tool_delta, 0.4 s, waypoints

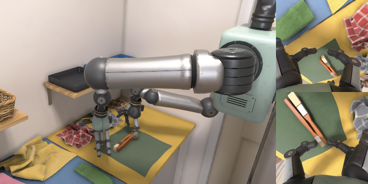R 12 679 1054, -10 99 6, -51 -10 86, 23, tips 0 -21 129, 23 102 130, 0 19 131, -23 101 131. L -131 664 895, -6 100 1, -39 -3 92, 26, tips 0 23 129, 23 -103 129, 0 -20 130, -23 -100 131. Base. Camera 1549, 3 41 91, 100 -8 0

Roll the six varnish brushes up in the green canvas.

R480531496499500552500t500500500i500499500m500500500r500502498 L490515501496503546501t500500500i500500500m500500500r500497497 B500500500
